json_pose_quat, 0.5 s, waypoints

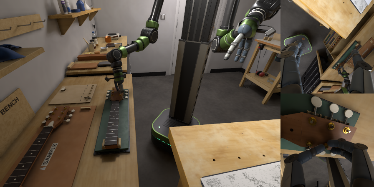R 585 -244 52, -8 -14 -99, -49 -86 16, 10, tips 0 -14 129, 12 9 128, -12 16 131. L 440 323 348, 27 -9 -96, 91 -31 29, 126, tips 0 75 145, 12 -74 147, -12 -74 147. Base. Camera 1137 335 557, -67 -49 -56, -58 81 -2
{"right": {"position": [0.585, -0.244, 0.052], "rotation": [0.076, 0.964, -0.255, -0.022], "gripper": 0.010, "thumb": [0.000, -0.014, 0.129], "index": [0.012, 0.009, 0.128], "middle": [-0.012, 0.016, 0.131]}, "left": {"position": [0.440, 0.323, 0.348], "rotation": [0.119, 0.804, 0.577, 0.084], "gripper": 0.126, "thumb": [0.000, 0.075, 0.145], "index": [0.012, -0.074, 0.147], "middle": [-0.012, -0.074, 0.147]}, "base": [0.000, 0.000, 0.000]}

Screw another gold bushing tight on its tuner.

{"right": {"position": [0.588, -0.236, 0.053], "rotation": [0.064, 0.911, 0.406, 0.025], "gripper": 0.012, "thumb": [0.000, -0.015, 0.129], "index": [0.012, 0.013, 0.130], "middle": [-0.012, 0.014, 0.130]}}
